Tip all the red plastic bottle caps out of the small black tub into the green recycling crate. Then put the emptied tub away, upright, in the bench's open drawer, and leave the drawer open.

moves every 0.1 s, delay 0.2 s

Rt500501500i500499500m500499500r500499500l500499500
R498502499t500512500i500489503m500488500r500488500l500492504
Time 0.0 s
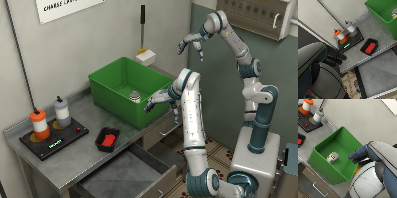C536 R547699605500600499418500557093t515490622i521603619m504605623r487605619l472601598e618718608 L513711518500600500582500443093t515510622i521397619m504395623r487394619l472398598e542719437

R494506498500499500500
R487514497500498501500t500511500i500492502m500489500r500490499
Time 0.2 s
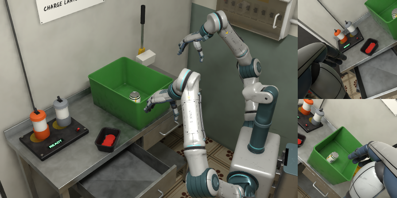C536 R546699605500600499418500557093t515493622i521601620m504602623r487602620l472599599e618718609 L513711518500600500582500443093t515510622i521397619m504395623r487394619l472398598e542719437

R479522496500496501500t500511500i500491502m500489500r500490499l501495502
R472530494500495502500t500511500i500481501m500488500r500488500l501494502
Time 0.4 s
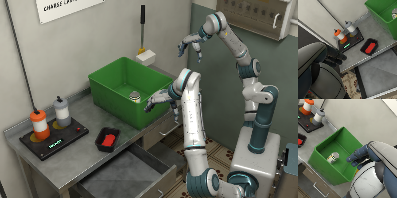C536 R544701604499600500417500555077t515502622i521593622m504593623r488593620l472594602e617720610 L513711517500600500582500443093t515510622i521397619m504395623r487394619l472398598e542719437

R467535492500494502500t500509500i500483501m500488500r500487500
R465537491501494502500t500507500i500490500m500488500r500487500l500495502
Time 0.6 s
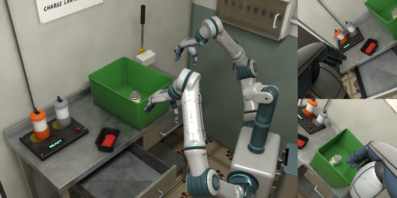C536 R538708603498600500415499552062t515508622i521585623m504586623r488587619l472591603e614724614 L513711518500600500582500443093t515510622i521397619m504395623r487394619l472398598e542719437

R464538490501494502500t500505500i500499500m500495500r500495500l500496502e470531515
R465538490500493502500t500505500i500497500m500494500r500495500l500495502e462539514
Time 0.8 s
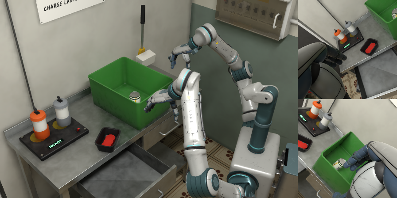C536 R530716601497600501412497548049t515513622i521576623m504579623r488578619l472588604e609729617 L513711518500600500582500443093t515510622i521397619m504395623r487394619l472398598e542719437

R465539492500493502500t500506500r500497500l500491502e463541510
R464539492500494502500t500500499i500495499m500498499l500490502e465541505
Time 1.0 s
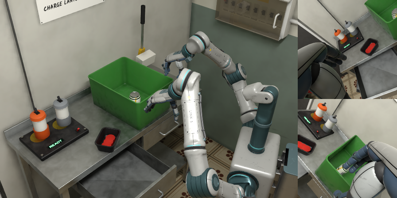C536 R522724598496600501410496543045t515516622i521575623m504576623r488576619l472585606e601737620 L513711517500600500582500443093t515510622i521397619m504395623r487394619l472398598e542719437

R464539491500494502500t501513497i500490499m500494499e467540501
R465538491500494502500t500501500i500501500m500499500e471539498
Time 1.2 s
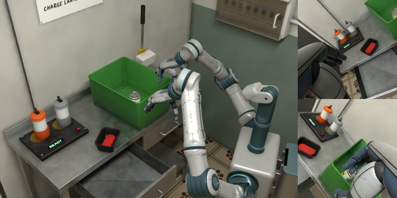C536 R514733596494600501408494539039t515519622i521572623m504573623r488573619l472579607e593746621 L513711518500600500582500443093t515510622i521397619m504395623r487394619l472398598e542719437

R465539491500494502500t500501500i500503500e474538495
R465539491501494502500t499498501e476536492
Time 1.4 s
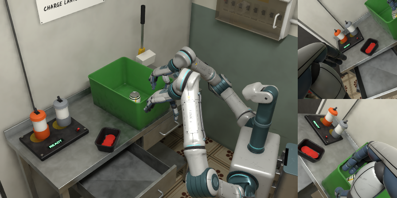C536 R506741594493600501406493534030t516525621i521568623m504570622r488573619l472575608e587755621 L513711518500600500582500443093t515510622i521397619m504395623r487394619l472398598e541719437

R465538491501494502500e478535490
R465538491501494502500e480534488
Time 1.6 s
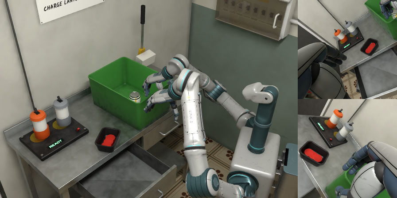C536 R498750592491600502405491530035t515522622i521572623m504572623r488573619l472575608e581763619 L513711518500600500582500443093t515510622i521397619m504395623r487394619l472398598e542720437

R465539491501494502500e484534487
R465539491500494502500
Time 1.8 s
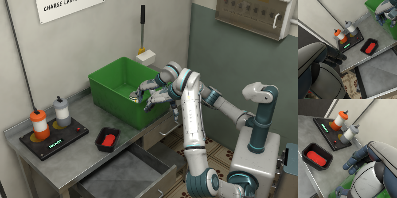C536 R491758590490599502404490525035t515522622i521572623m504572623r488573619l472575608e577770616 L513711518500600500582500443093t515510622i521397619m504395623r487394619l472398598e541719437

R465538491500494503500
R465539491501494503500
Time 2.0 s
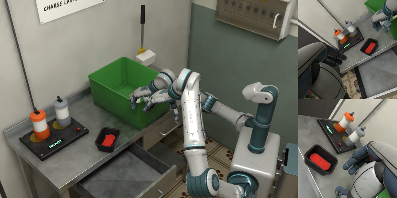C536 R483766588489599501403489520035t515522622i521573623m504572623r488573619l472575608e573777613 L513711518500600500582500443093t515510622i521397619m504395623r487394619l472398598e541719437

R465539491501494502500
R467536491501495502500
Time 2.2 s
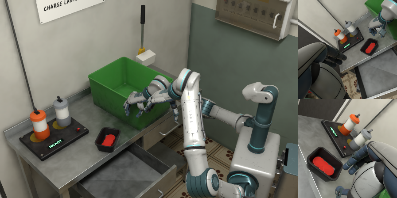C536 R475775586487599501402487516035t515523622i521573623m504572623r488573619l472575608e570782609 L513711518500600500582500443093t515510622i521397619m504395623r487394619l472398598e541719437

R471531492500497502500
R479522494500498501500
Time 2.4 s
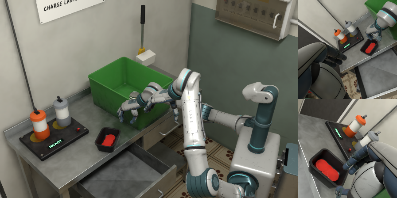C536 R467783584486599502402486511035t515523622i521573623m504572623r488573619l472575608e568786605 L513711518500600500582500443093t515510622i521397619m504395623r487394619l472398598e541719437

R487514497
R494507499
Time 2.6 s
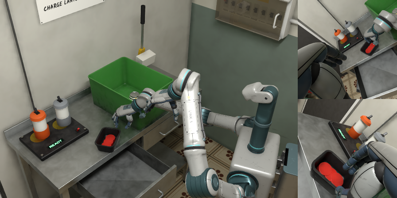C536 R462788583486599501402486510035t515523622i521573623m504572623r488573619l472575608e566788602 L513711518500600500582500443093t515510622i521397619m504395623r487394619l472398598e541719437

R498503499500500501500
hold
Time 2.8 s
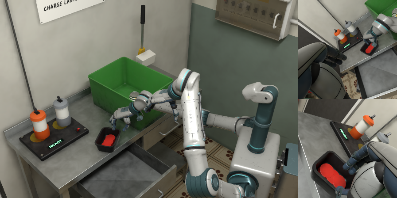C536 R460790583485599501402485510035t515523622i521573623m504572623r488573619l472575608e565789601 L513711518500600500582500443093t515510622i521397619m504395623r487394619l472398598e541719437

hold
hold
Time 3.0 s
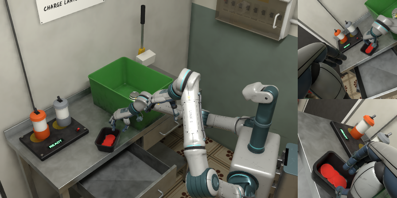C536 R460790582485599501402485509035t515523622i521573623m504572623r488573619l472575608e565789601 L513711518500600500582500443093t515510622i521397619m504395623r487394619l472398598e541719437

hold
R499503501
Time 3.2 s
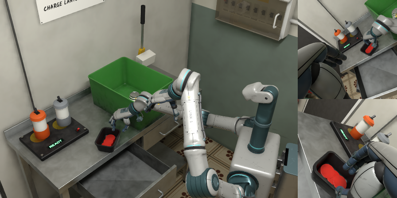C536 R460790582485599501402485509035t515523622i521573623m504572623r488573619l472575608e565789601 L513711518500600500582500443093t515510622i521397619m504395623r487394619l472398598e541719437

R498508501
R497515500
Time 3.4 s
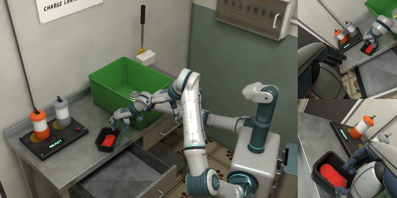C536 R460790583485599501402485510035t515523622i521573623m504572623r488573619l472575608e565789601 L513711518500600500582500443093t515510622i521397619m504395623r487394619l472398598e541719437

R497521500e502515496
R496527500e502519493
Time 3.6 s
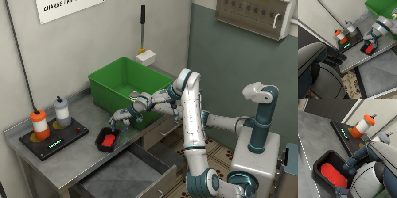C536 R460793583485599501402485510035t515523622i521573623m504572623r488573619l472575608e566791601 L513711518500600500582500443093t515510622i521397619m504395623r487394619l472398598e541719437

R495529500e502519492
R495529500e503517493
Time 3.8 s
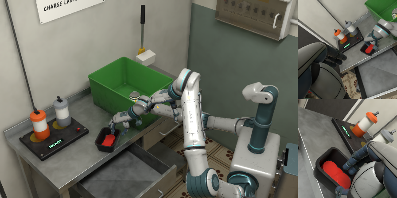C536 R459799583485599501402485509035t515523622i521573623m504572623r488573619l472575608e566795599 L513711518500600500582500443093t515510622i521397619m504395623r487394619l472398598e542720437

R496526501e503514494
R497519501e502510495
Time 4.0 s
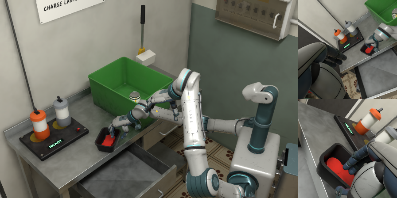C536 R457805583485599501402485509035t515523622i521573623m504572623r488573619l472575608e567798598 L513711518500600500582500443093t515510622i521397619m504395623r487394619l472398598e542720437

R498512500
R500506500
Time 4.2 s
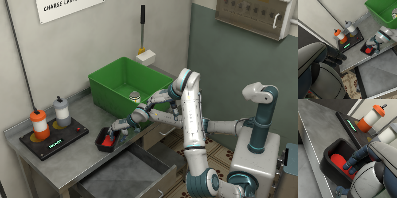C536 R457810583485599501402485509035t515523622i521573623m504572623r488573619l472575608e567801596 L513711518500600500582500443093t515510622i521397619m504395623r487394619l472398598e541719437

hold
hold
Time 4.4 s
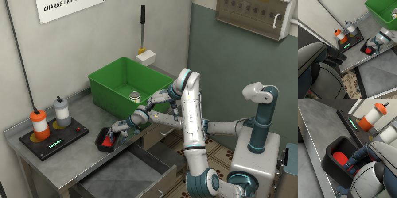C536 R457811583485599501402485509035t515523622i521573623m504572623r488573619l472575608e567802596 L513711518500600500582500443093t515510622i521397619m504395623r487394619l472398598e541719437

hold
Rt500505500i500497500m500495500r500495500l500493500
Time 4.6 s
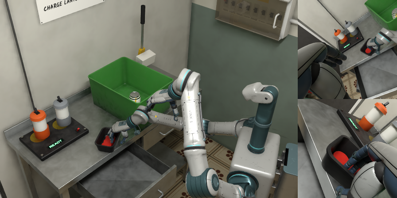C536 R457811583485599501402484509035t515523622i521573623m504572623r488573619l472575608e567802596 L513711518500600500582500443093t515510622i521397619m504395623r487394619l472398598e541719437

hold
Rt500505500m500495500r500495500l500494500
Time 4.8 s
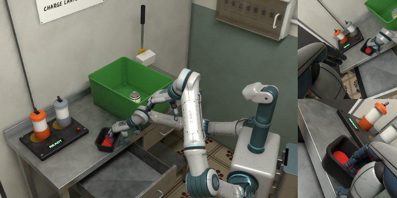C536 R457811583485599501402484509033t515523622i521572623m504571623r488572619l472573608e567802596 L513711518500600500582500443093t515510622i521397619m504395623r487394619l472398598e541719437

Rt500504500i500498500m500495500r500495500l500494500
Rt500504500i500498500m500495500r500495500l500494500
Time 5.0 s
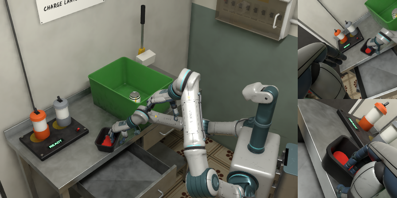C536 R457811583485599501402484509027t515527622i521570623m504567623r488568619l472568608e567802596 L513711518500600500582500443093t515510622i521397619m504395623r487394619l472398598e541719437

Rt500504500i500497500m500495500r500495500
Rt500504500m500495500r500495500l500496500
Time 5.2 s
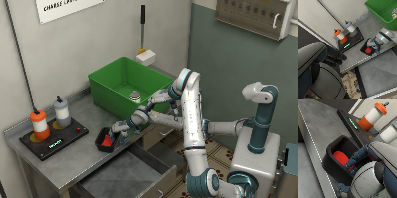C536 R457811583485599501402484509022t515529622i521569623m504564623r488565619l472564608e567802596 L513711518500600500582500443093t515510622i521397619m504395623r487394619l472398598e541719437

Rt500504500i500497500m500495500r500495500l500496500
Rt500504500i500497500m500495500r500495500
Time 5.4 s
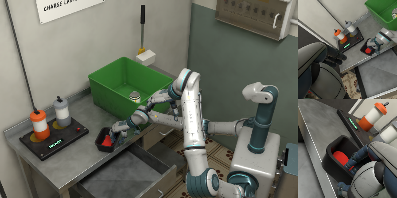C536 R457811583485599501402484509018t515532622i521567623m504561623r488562619l472562608e567802596 L513711518500600500582500443093t515510622i521397619m504395623r487394619l472398598e541719437

Rt500504500i500497500m500495500r500495500l501496500
Rt500504500i500497500m500495500r500495500l501496500
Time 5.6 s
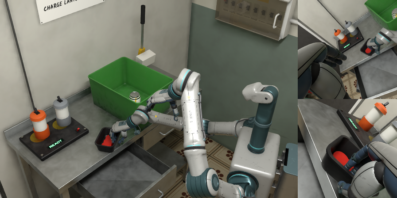C536 R457811583485599501402484509013t515534622i521565623m504558623r488559619l472560608e567802596 L513711518500600500582500443093t515510622i521397619m504395623r487394619l472398598e541719437

Rt500504500i500497500m500494500r500495500l500496499
Rt500504500i500497500r500496500l500496499
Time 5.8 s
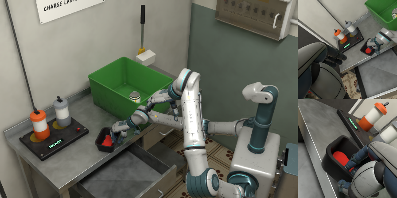C536 R457811583484599501402484509008t515536622i521563623m504555623r488556619l473557608e567802596 L513711518500600500582500443093t515510622i521397619m504395623r487394619l472398598e541719437

Rt500504500i500496499m500499499
Rt500499500i500496499m500500499l500501500
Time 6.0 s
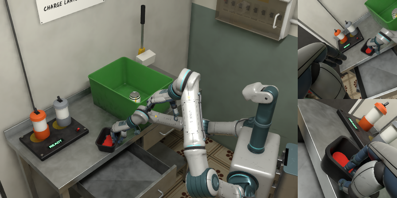C536 R457811583484599501402484509005t515538622i521562623m504553624r488553619l472555607e567802596 L513711518500600500582500443093t515510622i521397619m504395623r487394619l472398598e541719437

hold
Ri500501500
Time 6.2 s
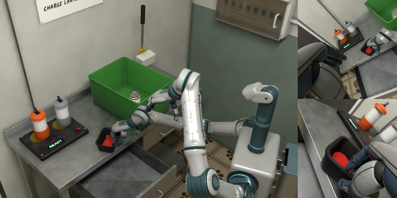C536 R457811583484599501402484509003t515538623i521559622m504554623r488552619l472554607e567802596 L513711518500600500582500443093t515510622i521397619m504395623r487394619l472398598e541719437

hold
Rl500502501
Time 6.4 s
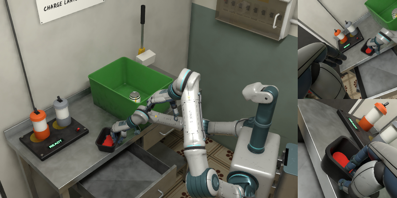C536 R457811583485599501402484509004t515537622i521558622m504554623r488552619l472555607e567802596 L513711518500600500582500443093t515510622i521397619m504395623r487394619l472398598e541719437

Rl500505501
Rt500502500i500504501r500501500
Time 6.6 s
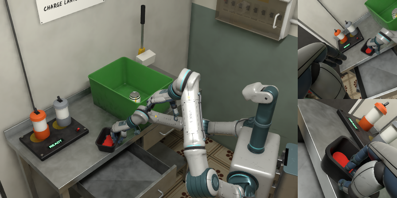C536 R457811583485599501402484509005t515537622i521560622m504554623r488552619l472556607e567802596 L513711518500600500582500443093t515510622i521397619m504395623r487394619l472398598e541719437

Rt502515494i500498499m500496498r500502500l501500500
Rt504528486i499489497m501492496l501497500
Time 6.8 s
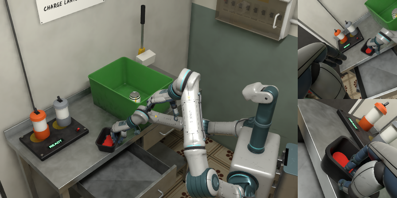C536 R457811583485599501402484509005t515537622i521560622m504554623r488552619l472559608e567802596 L513711518500600500582500443093t515510622i521397619m504395623r487394619l472398598e541719437

Rt505535479i499482494m501488494
R500497500t504530481m501486493l500497500
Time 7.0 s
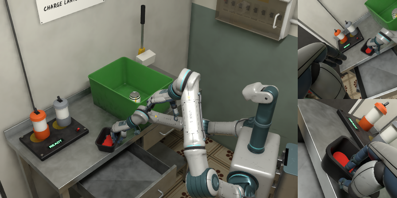C536 R457811583485599501402484509000t516543620i521560622m504554623r488553619l473558608e567802596 L513711518500600500582500443093t515510622i521397619m504395623r487394619l472398598e541719437

R500491500t503529483i499483494r500499500
R501480501m501485492
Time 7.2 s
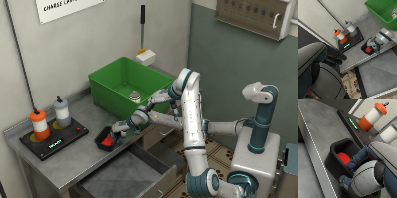C536 R457811583484599501402484509000t517544620i521559622m505554623r488554619l473556607e567801596 L513711518500600500582500443093t515510622i521397619m504395623r487394619l472398598e541719437

R502468502l500499500
R504456504i500482494l500498500
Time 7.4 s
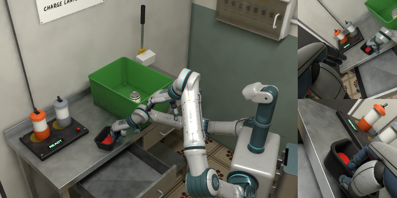C536 R457807583485599501402485509000t518544620i520559622m506554623r488553619l473555607e567799597 L513711518500600500582500443093t515510622i521397619m504395623r487394619l472398598e541719437

R506449506
R507446509
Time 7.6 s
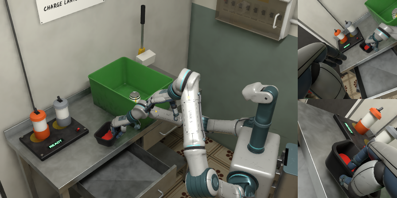C536 R458798584485599501402485509000t517545620i519560622m501552622r488553619l473555607e565795598 L513711518500600500582500443093t515510622i521397619m504395623r487394619l472398598e541719437

R509446513500499499500t501528483i502481493
R511450517501498499500
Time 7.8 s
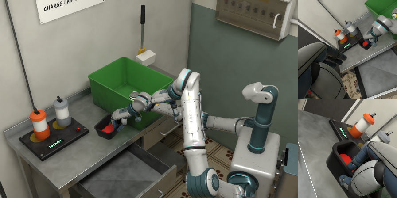C536 R459786586484599501402484509000t517545620i518560622m501552622r488552619l473554607e564788599 L513711518500600500582500443093t515510622i521397619m504395623r487394619l472398598e541719437

R514450520501498499500e503464511
R517455524501498498500e507464513 Le500500500
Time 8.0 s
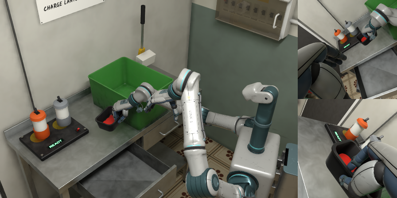C536 R462775589485599502401485508000t517544621i522559622m501552623r488552619l473553607e564780601 L513711518500600500582500443093t515510622i521397619m504395623r487394619l472398598e541719437

R519458529502498498500t499528483i498483494e513464515
R522463533502497498500e516467516
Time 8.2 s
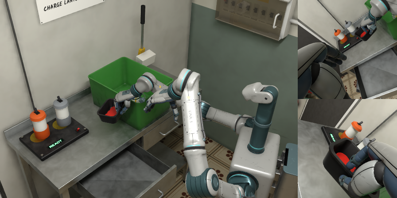C536 R465765594487599502401487507000t518544621i523559622m501552623r488552619l473553607e565772604 L513711518500600500582500443093t515510622i521397619m504395623r487394619l472398598e542719437

R525468537502497498500e518472516
R527474541502497498500e520478516
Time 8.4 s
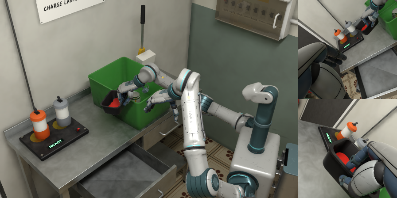C536 R470757602488599503401488504000t518544621i523559622m501552623r488552619l473553607e568765607 L513711518500600500582500443093t515510622i521397619m504395623r487394619l472398598e542720437

R528479542502497498500t498528483m504485492e520481515
R529485543501497498500e521485515
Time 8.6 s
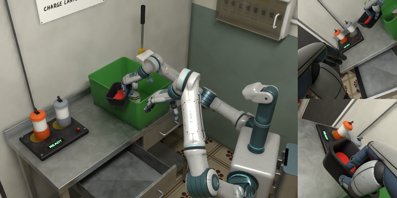C536 R476751611490599505401490502000t518544621i523559622m501552623r488552619l473553607e573760611 L513711518500600500582500443093t515510622i521397619m504395623r487394619l472398598e542719437

R530489544501497497500
R531494546502497497500
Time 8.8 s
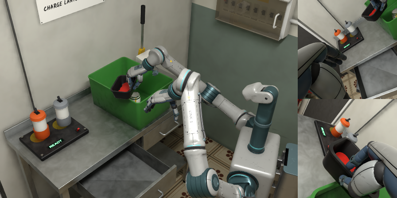C536 R483747620491599505400491499000t518544621i523559622m503553623r488553619l473553607e577757614 L513711518500600500582500443093t515510622i521397619m504395623r487394619l472398598e541719437

R531498546503497497500e522492512
R532501546502497497500t497527484
